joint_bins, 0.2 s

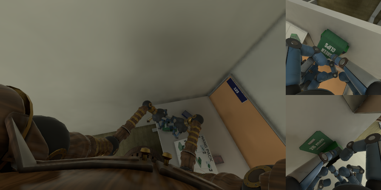R joints 41 -8 -22 88 26 -97 -120, 422 -184 42, -11 54 -83, -16 82 55, 13, tips 0 2 178, 34 0 132, 0 34 132, -34 0 132. L joints -16 3 -8 75 47 -72 -90, 465 -138 64, -14 -70 -70, 14 69 -71, 15, tips 0 1 179, 34 0 132, 0 -34 132, -34 0 132. Torso joints 691. Base. Camera 102 13 1088, 51 10 -85, 20 -98 0

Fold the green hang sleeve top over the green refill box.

127 127 128 131 122 131 132 26 128 127 128 128 128 128 128 128 128 128 128 128 128 129 128 125 129 130 127 21 128 128 127 128 128 128 128 128 128 128 128 128 128 128 128 128
